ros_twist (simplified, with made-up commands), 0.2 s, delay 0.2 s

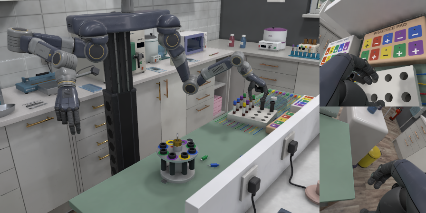R 379 -439 246, 0 0 -100, 92 -39 0, 45, tips 15 17 124, 24 77 125, 7 77 126, -10 40 66, -21 39 60. L 433 517 136, 0 0 -100, -74 -67 0, 37, tips 15 -21 124, 24 -73 125, 7 -72 126, -10 -41 66, -21 -39 60. Base. Camera 1278 -729 677, -75 54 -38, 59 80 -2

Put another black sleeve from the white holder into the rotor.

right_twist: {linear: {x: 0.000, y: 0.002, z: 0.001}, angular: {x: 0.00, y: 0.00, z: 0.00}}
right_gripper: {position: 0.046}
right_thumb: {thumb_x: 0.000, thumb_y: 0.000, thumb_z: 0.000}
right_index: {index_x: 0.000, index_y: 0.000, index_z: 0.000}
right_middle: {middle_x: 0.000, middle_y: 0.000, middle_z: 0.000}
right_ring: {ring_x: 0.000, ring_y: 0.000, ring_z: 0.000}
right_little: {little_x: 0.000, little_y: 0.000, little_z: 0.000}
left_twist: {linear: {x: -0.051, y: 0.195, z: -0.011}, angular: {x: 0.02, y: 0.00, z: 0.25}}
left_gripper: {position: 0.037}
left_thumb: {thumb_x: 0.000, thumb_y: 0.000, thumb_z: 0.000}
left_index: {index_x: 0.000, index_y: 0.000, index_z: 0.000}
left_middle: {middle_x: 0.000, middle_y: 0.000, middle_z: 0.000}
left_ring: {ring_x: 0.000, ring_y: 0.000, ring_z: 0.000}
left_little: {little_x: 0.000, little_y: 0.000, little_z: 0.000}
cmd_vel: {linear: {x: 0.000, y: 0.000}, angular: {z: 0.00}}
